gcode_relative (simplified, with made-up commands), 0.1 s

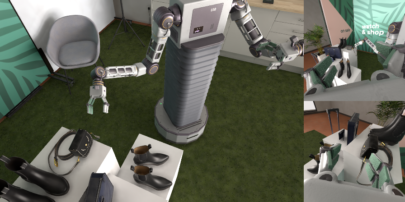R 326 -789 147, 83 -29 -47, -38 -92 -12, 81. L 534 67 428, -22 -97 -9, -95 19 24, 112. Camera 1056 -718 1021, -60 22 -77, 36 93 -2

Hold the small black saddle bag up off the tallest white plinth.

T1 G91 G1 X-0.6 Y-6.6 Z-6.0 A0.7 B0.4 C-1.1 S80.8
